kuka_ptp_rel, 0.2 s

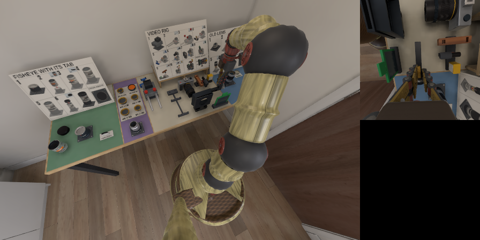R joints 30 9 24 84 0 62 -121, 539 -298 123, 1 0 -100, 100 1 1, 13. Torso joints 40. Base. Camera 39 165 714, 46 -16 -87, -33 -94 0

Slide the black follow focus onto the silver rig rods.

PTP_REL {A1 -2.48, A2 -3.22, A3 -1.04, A4 1.39, A5 -0.10, A6 2.72, A7 2.06}
GRIP(0.0)
